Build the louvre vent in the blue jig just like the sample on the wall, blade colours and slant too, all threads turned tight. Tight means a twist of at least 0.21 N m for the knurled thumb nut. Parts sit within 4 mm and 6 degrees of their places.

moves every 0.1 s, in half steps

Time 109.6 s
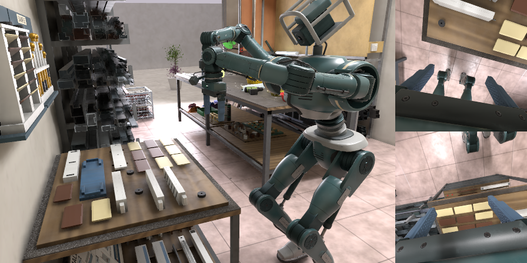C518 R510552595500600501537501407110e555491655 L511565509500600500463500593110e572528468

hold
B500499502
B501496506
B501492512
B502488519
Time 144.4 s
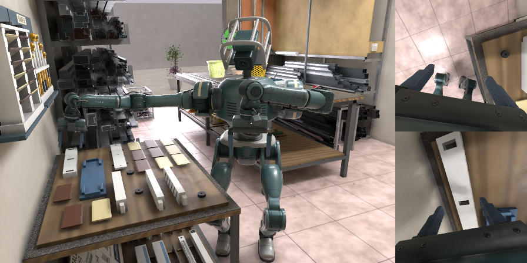C518 R348610562482598493591520536076e421568605 L539591477500600500402500520110e606553506

hold
R500504502
R498520500
R496540501
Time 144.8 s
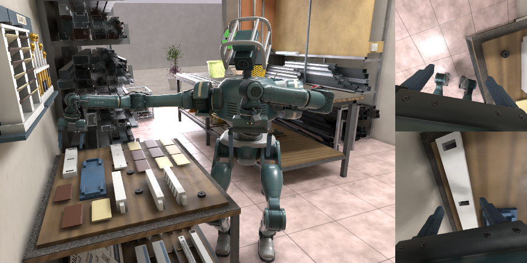C518 R348612562481598493591520536076e421569605 L539590477500600500402500520110e606553506

R494560499
R494566499500500502500
R493556497
R496540499
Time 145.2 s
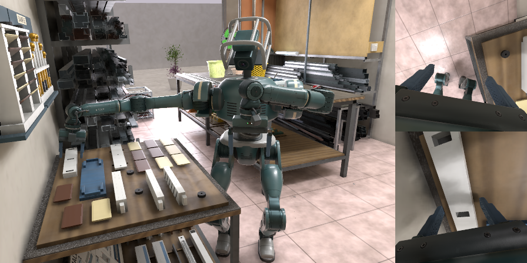C518 R346624562481598494591520537076e421571605 L539591477500600500402500520110e606553506

R498522498
hold
R498508500502500500463
hold
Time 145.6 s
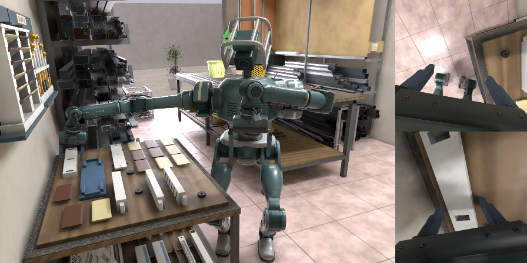C518 R346626562481598494591519536074e421572604 L539591477500600500402500520110e606553506

hold
hold
hold
hold
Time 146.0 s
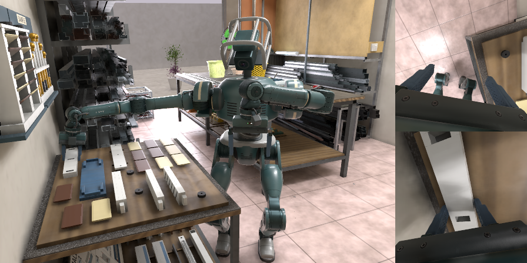C518 R346626562481598494591520537054e421572604 L539591477500600500402500520110e606554506

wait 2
R500484498
R503464493498498500500
R517446467498492500500
R537444436498486500500
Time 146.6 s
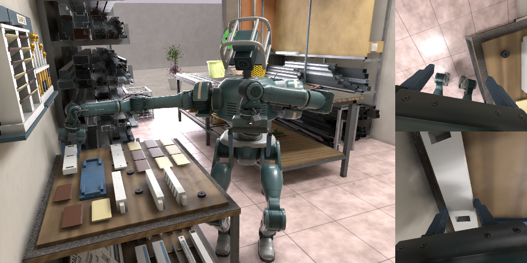C518 R347620560481598493590520538054e421571604 L539591477500600500402500520110e606554506

R553456405498480500500e499490482
R559466394496478501500
R563472392496480501500
R565476389494484501500
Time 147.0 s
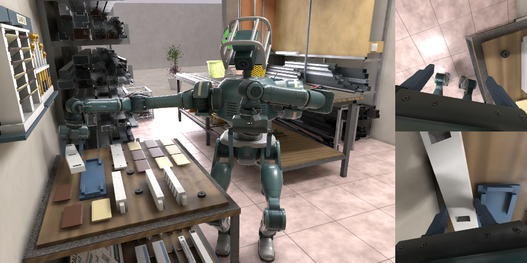C518 R359613539482598489584521551054e421570598 L539591477500600500402500520110e606553506

R567476389494488501500
R569476393494492499500
R573476394494494499500
R576476398494498499500
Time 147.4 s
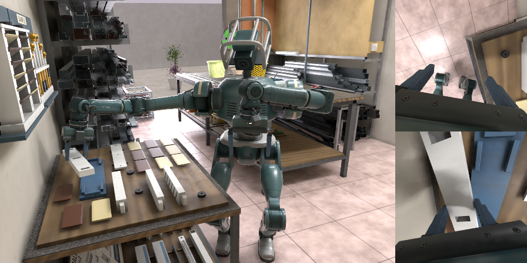C518 R374609516483597484580523555054e423571587 L539591477500600500402500520110e606553506

R581476403493502497500
R587480418493504497500
R591490470497508496500
R581502530502512498500
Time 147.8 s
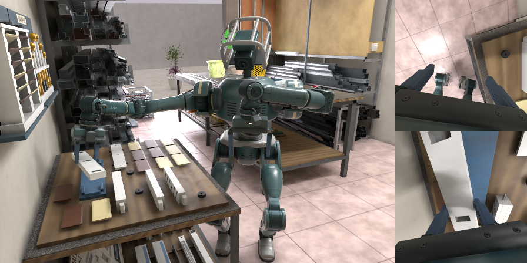C518 R392605501483597481582524552054e425571580 L539591477500600500402500520110e606553506

R551514587506516499500
R523520618508520499500
R501524629510522499500
R492522624510522499500
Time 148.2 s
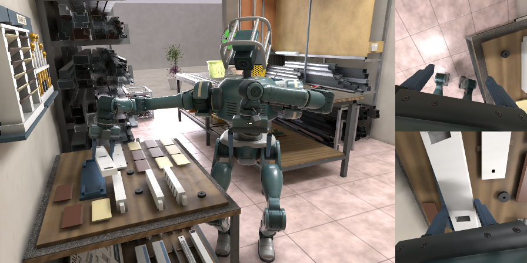C518 R398609522481597488588522541054e421571601 L539591477500600500402500520110e606553506

R492518598508518499500
R494512568506514499500
R497506533
R498500512
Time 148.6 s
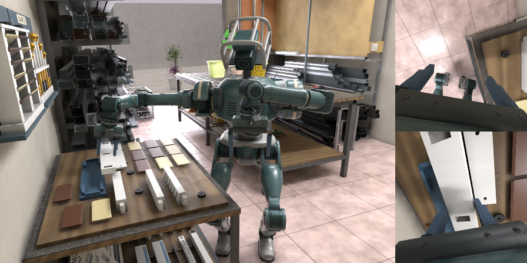C518 R397612536481598494592520533054e421567613 L539591477500600500402500520110e606553506

hold
hold
R487494482497500505500
R474488461493500509500
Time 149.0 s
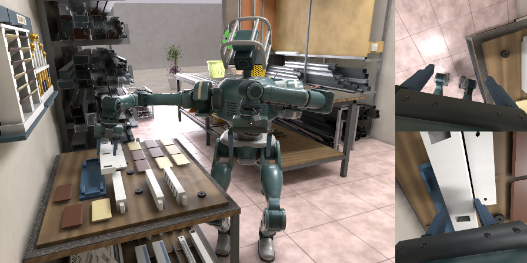C518 R396611536480598493592521533054e421567613 L539591477500600500402500520110e606553506

R461484441492500511500
R456484434490500514500
R458498437490500514500
R467518452492500513500
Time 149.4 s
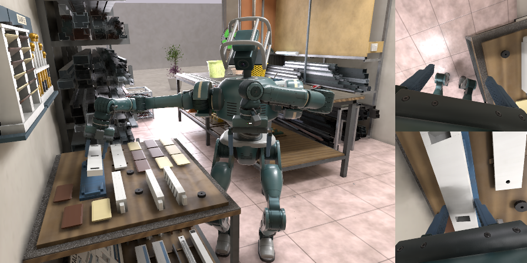C518 R388609523472595487590531531054e421571602 L539591477500600500402500520110e606553506

R482540474495500509500
R495550491497500505500
R498540500
R498526502
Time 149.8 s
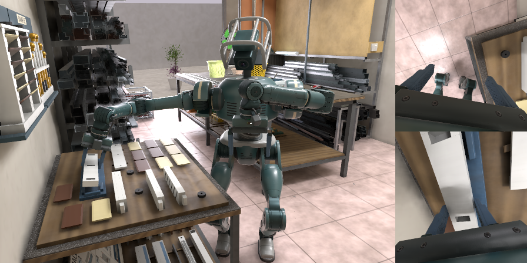C518 R385618520468593485588535531054e421573601 L539591477500600500402500520110e606553506

R499510506
R498502510
R499502508502500502500
R500506502505500503500
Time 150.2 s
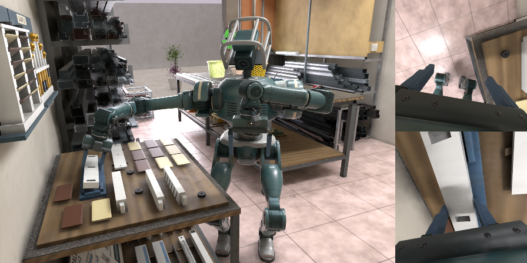C518 R385620521467593485588536531054e421573602 L539591477500600500402500520110e606553506

R505506503507500503500
R509504505504500499500
R507504503505500493500
R502508502506500485500
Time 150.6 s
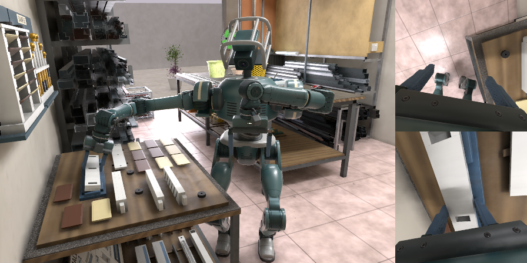C518 R386621521467594488588535532054e421573600 L539591477500600500402500520110e606553506

R502514500507500479500e500498474
R502516498507500479500e502500469
R502510498506502485500
R502504500
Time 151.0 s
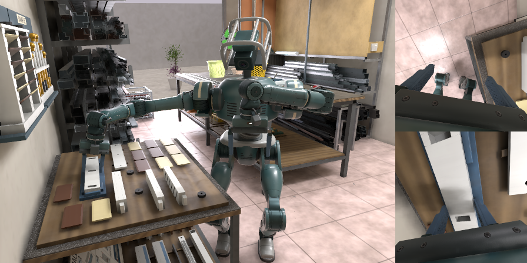C518 R386623521480598493592521533054e422574595 L539591477500600500402500520110e606554506

hold
R502502500500500500500
hold
R502504500500500500514
hold
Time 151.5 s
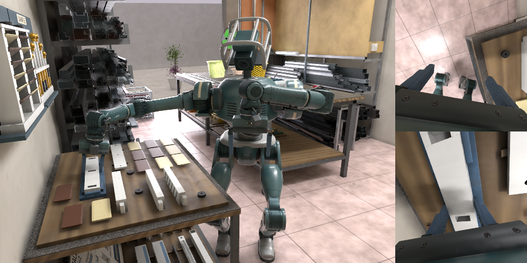C518 R386623521480598493592521533054e422574595 L539591477500600500402500520110e606554506

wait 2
R502504500
hold
R502500500
R502482500
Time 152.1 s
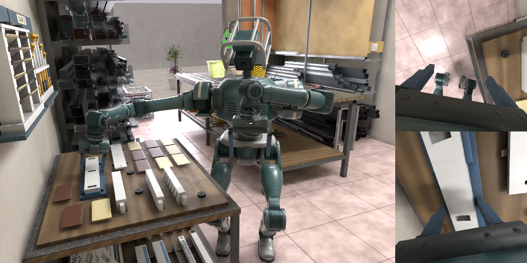C518 R386623521480598493592521533068e422574595 L539591477500600500402500520110e606554506

R506460497500500500486
R526444486502500498500
R552442468503500493500
R576454442504500489500
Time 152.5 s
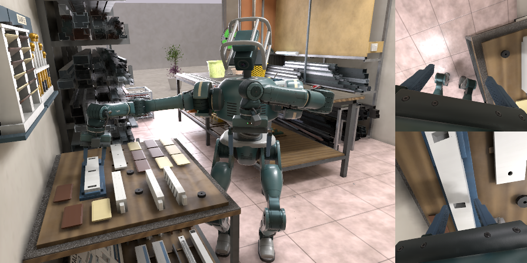C518 R391613518482598494592518534054e422572592 L539591477500600500402500520110e606554506

R592470422506500485500
R595484407506500485500
R591490402504500487500
R586496398504500487500
